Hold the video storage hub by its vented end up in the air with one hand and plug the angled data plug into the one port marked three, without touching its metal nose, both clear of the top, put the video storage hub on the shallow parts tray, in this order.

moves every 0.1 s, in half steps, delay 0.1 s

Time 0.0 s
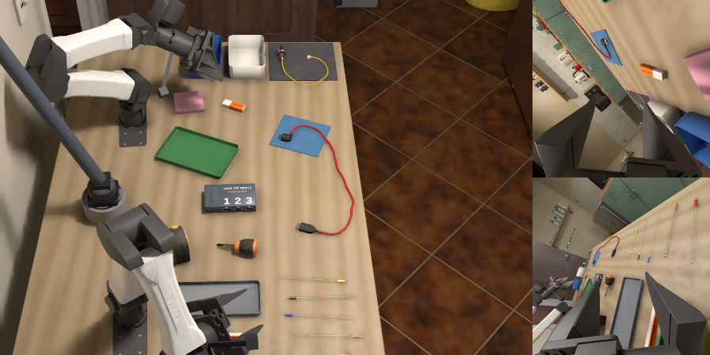C548 R499817453558532575545564437075 L474819622587549498469558575075

hold
R493494515493488503500 L515492509502496498500
R485484540483470507500 L537480524507492495500
R478478571466444509500 L558476530511492498500
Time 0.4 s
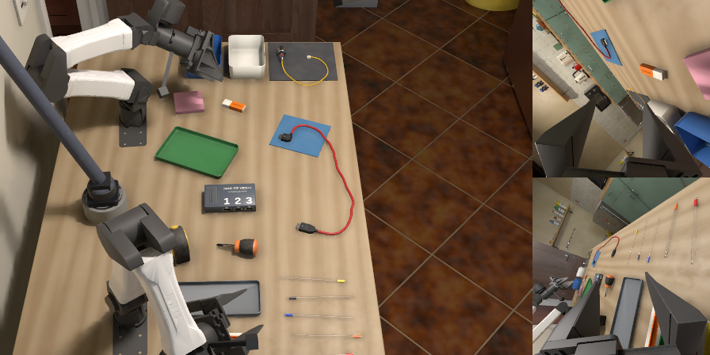C548 R499817453558532575545564438075 L474819622587549498470558575075

R475472601448416506500 L577480527513498504500
R469476616437398500500 L588480518522510514500
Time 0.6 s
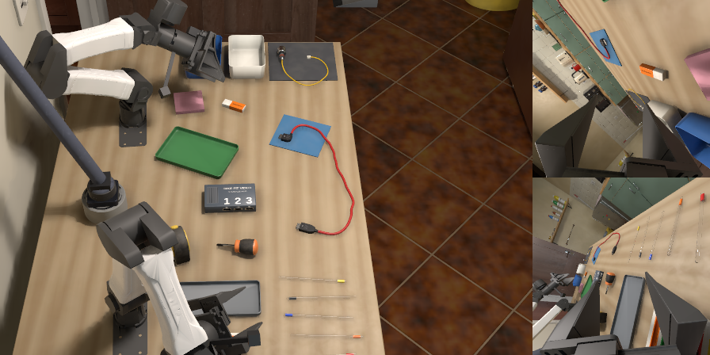C548 R498817456552535578548563439075 L475820623586550497469558575075

R460494621431386499500 L592484507533526524500
R453514612428382496500 L596488495542540529500
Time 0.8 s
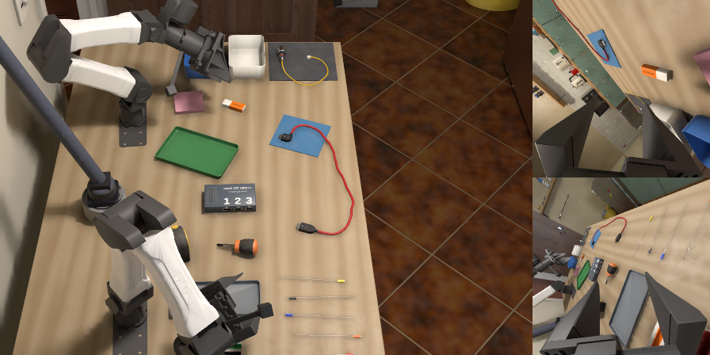C548 R498814464535545582562554443075 L480821623584554495468555577075

R451530599423380489500 L600498484551552535463
R455538580420382481500 L598510471557560538500
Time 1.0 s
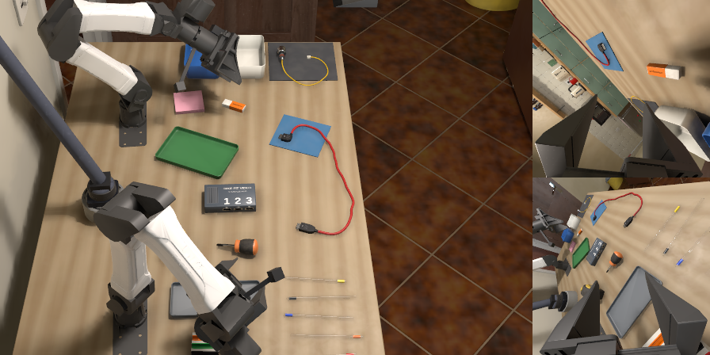C548 R496814473513557581577545455075 L487819622579560491471549582075

R459542564419382473500 L592526458560566540500
R469548552420384467500 L584542445560570542500
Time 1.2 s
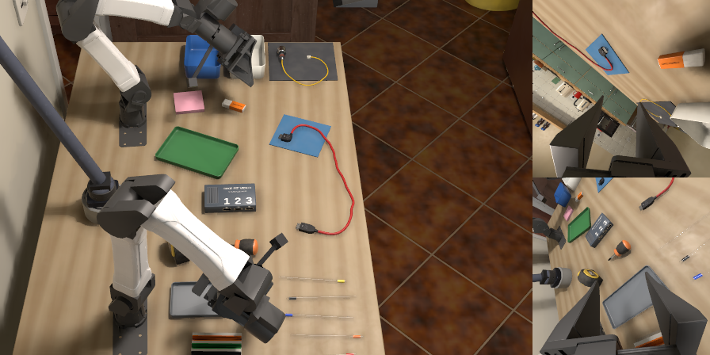C548 R492815482493569572589538473075 L496818619574567487481539590045

R480554545423382463500 L578556432560572542500
R495552542426384457500 L571564422557572538500
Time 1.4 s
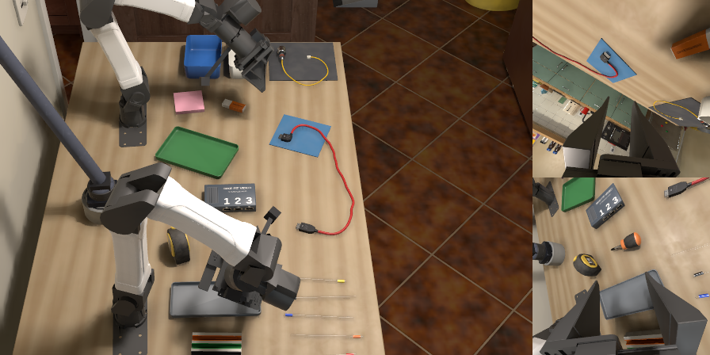C548 R489818488478579557595530494075 L504820614565574484493526596038

R509544544429386450500 L567570414553568533500
R524540551433388440500 L557568422545558524500
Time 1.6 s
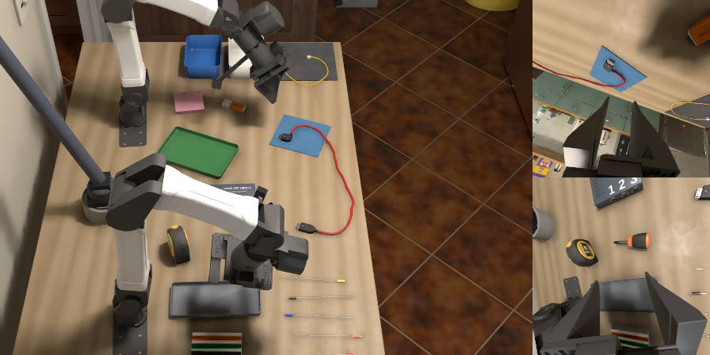C548 R486821493472589537596523518075 L511824608556581483508515599038

R534538562436388433500 L546562439534544516500
R540536579441390426500 L524556465525530510500
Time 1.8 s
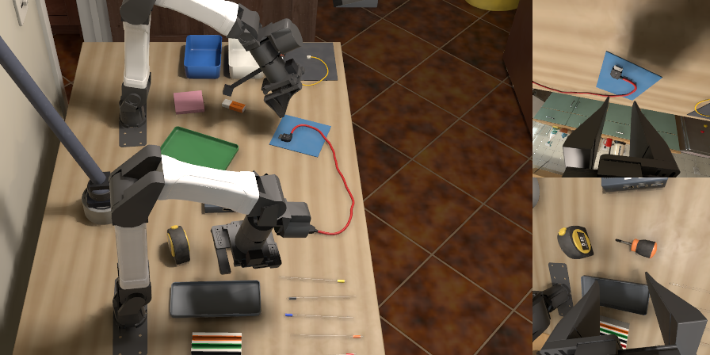C548 R486823498476595517590516541075 L517828600548586483523506597038

R541532598446392420500 L499552492516518511500
R534528615453396415500 L489540506513510510500
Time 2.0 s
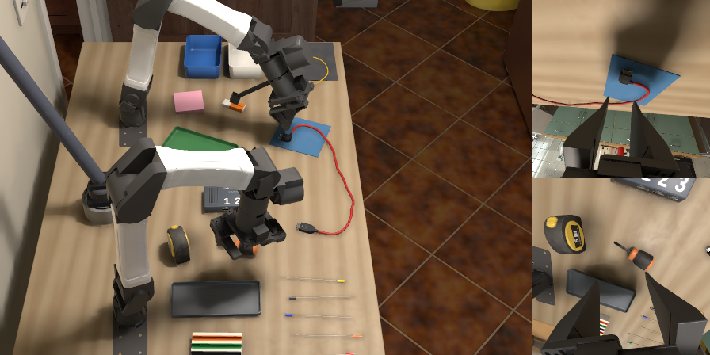C548 R486826504488599500577509563075 L519833596544588484532502595038

R520526627460398412500 L490530511
R497520639468402412500
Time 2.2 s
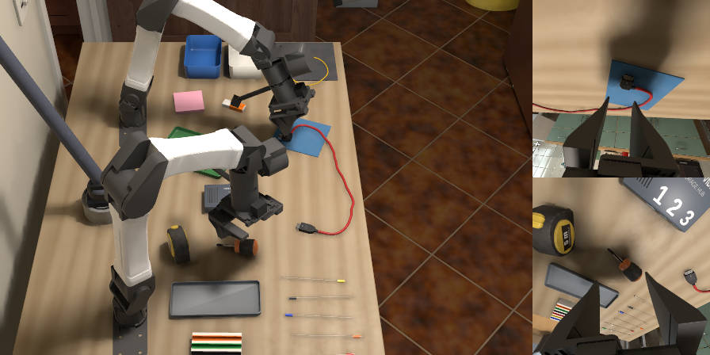C548 R485828512506599489559505581075 L519835595542589485534500594038

R471516651477406415500
R451520638484416426500
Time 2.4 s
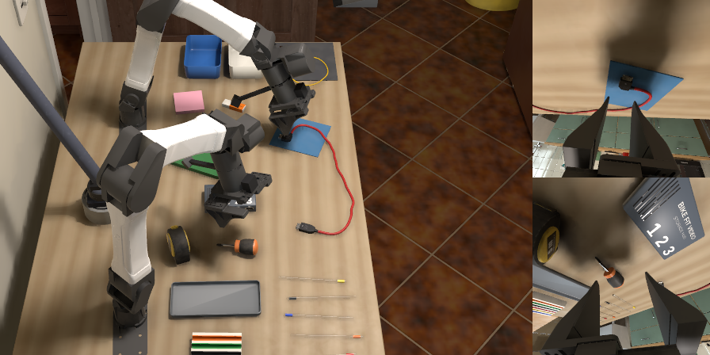C548 R484829522528595488537501593075 L519835596542590485535499594038

R440528610487432441500 L491522507
R454532572491452456500
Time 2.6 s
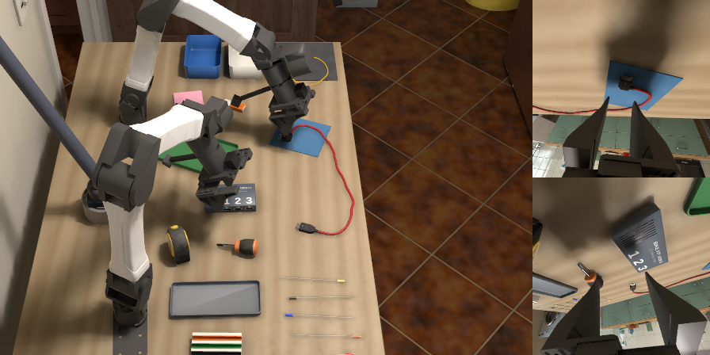C548 R478829534546589495514498599075 L519835596542590485535499594038

R478530535491472470500
R500524510
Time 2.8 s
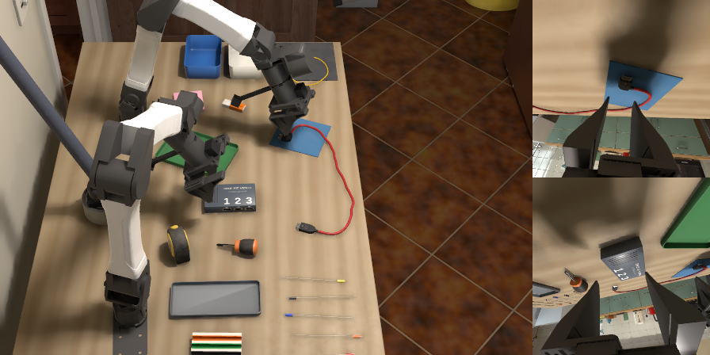C548 R472831541555583502498499600075 L519836596542590485535499594038

hold
hold
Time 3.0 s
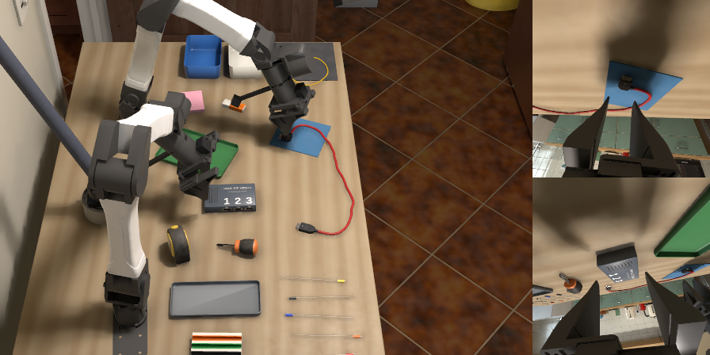C548 R471833543559581504493500600075 L519836596542590485535499594038

hold
R507514493
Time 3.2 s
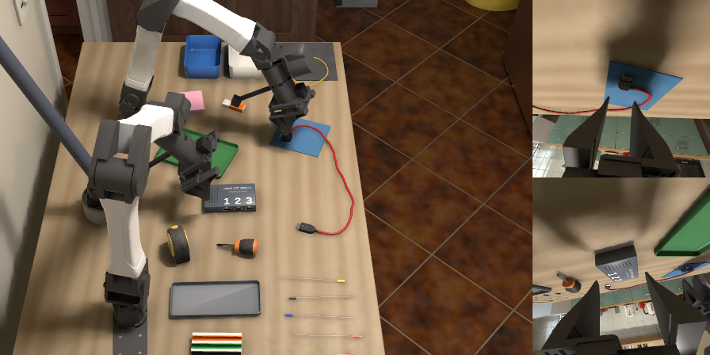C548 R471833543561579504493500600075 L519836596542590485535499594038

hold
hold
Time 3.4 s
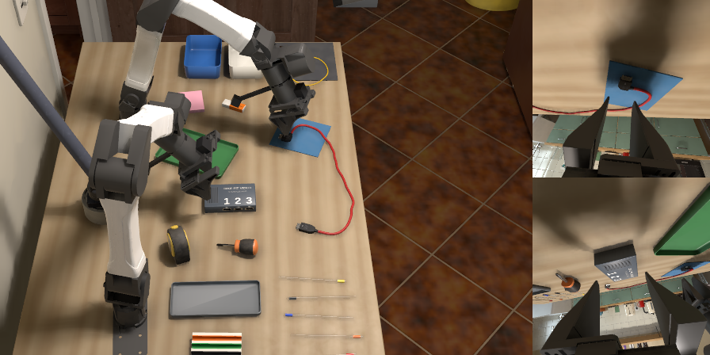C548 R471832544561579505493499600075 L519836596542590485535499594038

R505528493493494503500 L495530507501506506500
R507540495492490509500 L497536508497510506500
R507548493492488511500 L499544508497512506500
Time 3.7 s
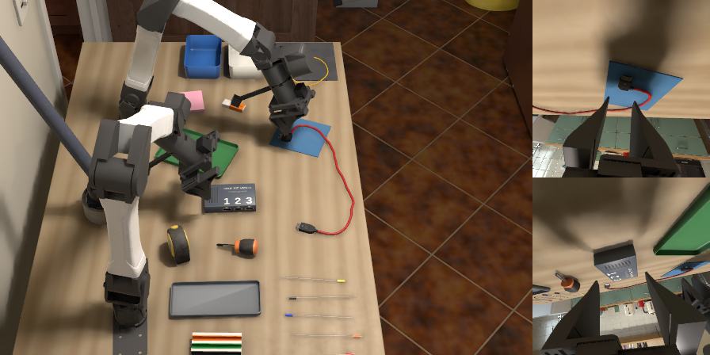C548 R472833544561579505493500600075 L519836596542590485535499594038

R505552493 L497550508495512505500
R503552494 L497550508
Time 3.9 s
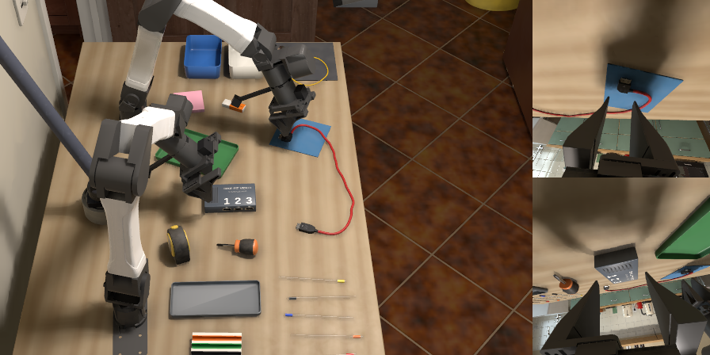C548 R472835543560580505491501600075 L519837596540590484537500593038

R499548496 L497546504497508504500
R498546498497496508500 L496542499
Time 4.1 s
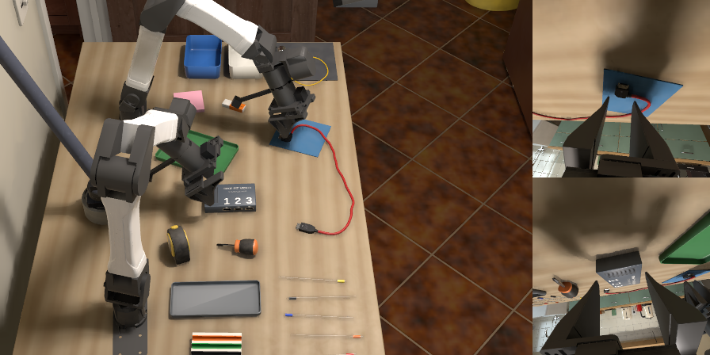C548 R473837543559581505489502599075 L518840597539590483538501592038

R498546498 L496538499
R499546496 L496534499499504504500
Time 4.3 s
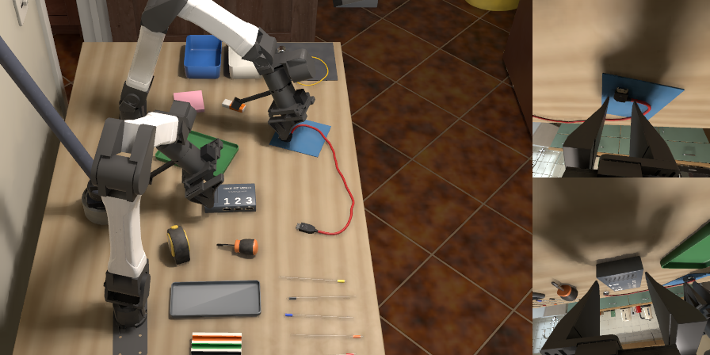C548 R473839543558581505489502599075 L518842597539590483539501592038

R497544491495498505500
R497538491
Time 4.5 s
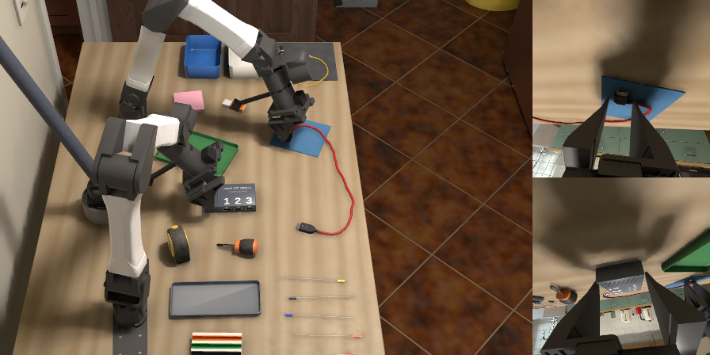C548 R473841543558581505488502599075 L518843597539591482539501592038

hold
hold
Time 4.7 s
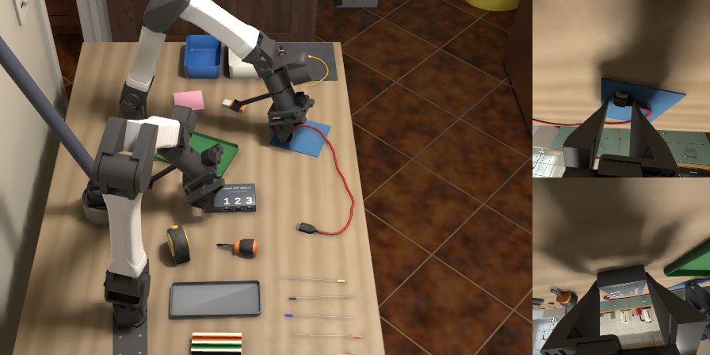C548 R472843542558581505488503599075 L518843597538591483539501592038

hold
hold
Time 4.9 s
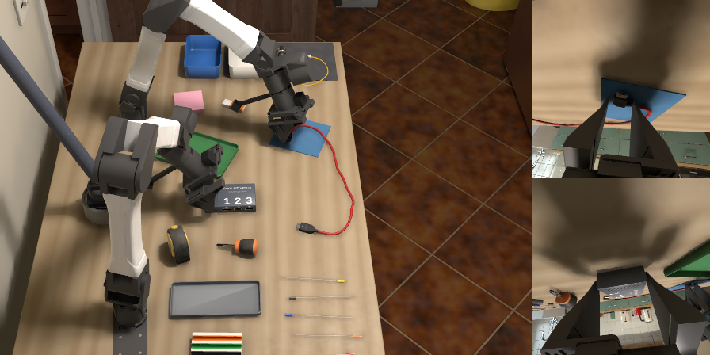C548 R473843543558581505488502599075 L518843597538591483539501592038

R497520491
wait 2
L507496495501504494500
L513478492502502490500
L514474490502502488500
hold
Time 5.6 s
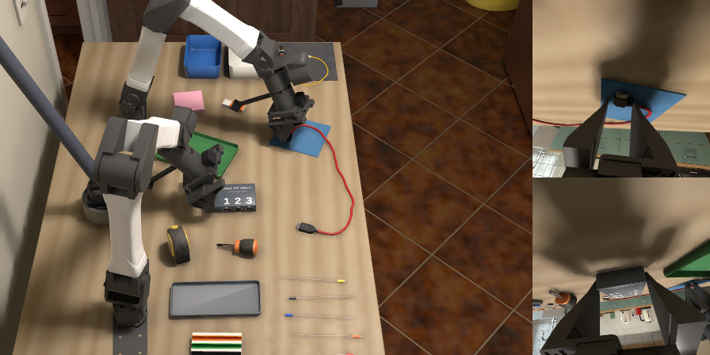C548 R473843543558581505488502599075 L518843597538591482539501592038

L513476494502502488500
hold
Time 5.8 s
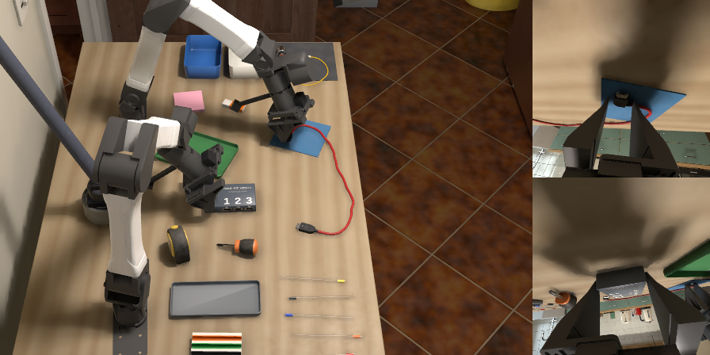C548 R473843543558581505488502599075 L518843597538591483540501592038

hold
hold
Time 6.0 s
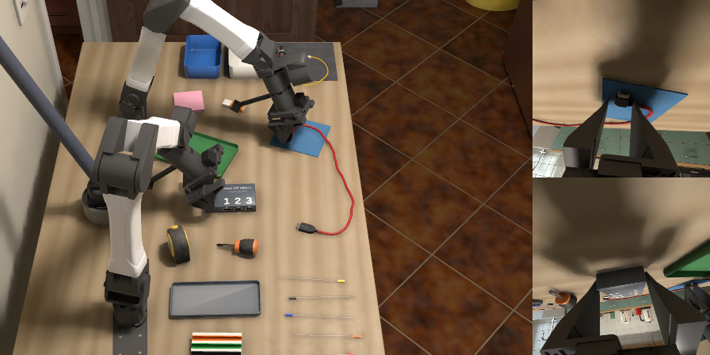C548 R473843543558581505488502599075 L518843596539591483540501592038

hold
L512478498
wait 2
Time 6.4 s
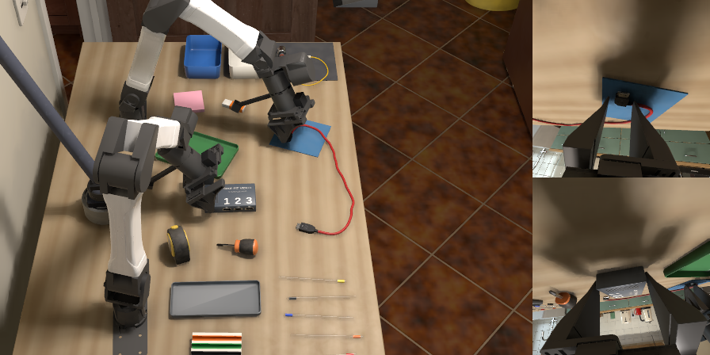C548 R473843543558581505488502599075 L518843596539590483540500592038

L512476498
L514476498500500490500
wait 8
L517474497500502488500
hold
hold
hold
hold
L514474498
hold
hold
R497518491495500503460 L514474498500500488462
R497518491495500503460
